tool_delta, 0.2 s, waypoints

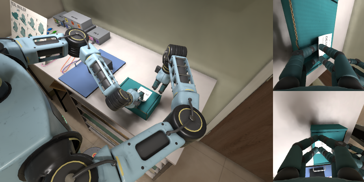R 133 582 458, -15 99 -3, -56 -11 -82, 0, tips 19 -6 130, 19 7 131, -19 6 131, -19 -7 131. L 28 622 428, 38 74 55, 43 -67 61, 0, tips 19 6 131, 19 -5 131, -19 -4 131, -19 7 130. Base. Camera 1591, 3 80 61, 100 -3 0

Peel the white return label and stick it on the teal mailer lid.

R500500500t500502499i500497499m500497498r500504499 L501500500500500500501t500492496i500512494m500512494r500487494 B500500500
